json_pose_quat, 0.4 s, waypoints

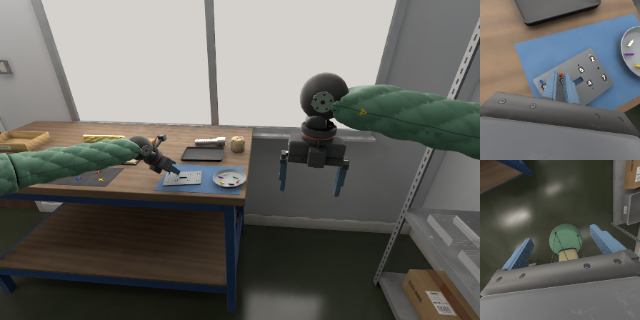R 639 -49 230, 0 0 -100, 0 -100 0, 110. L 963 452 28, 58 -29 -76, -44 -90 1, 13. Camera 153 21 551, 87 17 -47, 19 -98 0
{"right": {"position": [0.639, -0.049, 0.230], "rotation": [0.001, 1.000, 0.000, -0.001], "gripper": 0.110}, "left": {"position": [0.963, 0.452, 0.028], "rotation": [0.082, 0.914, -0.211, 0.336], "gripper": 0.013}}

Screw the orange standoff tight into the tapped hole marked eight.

{"right": {"position": [0.640, -0.049, 0.230]}, "left": {"position": [0.969, 0.448, 0.033], "rotation": [0.013, 0.964, -0.046, 0.262]}}
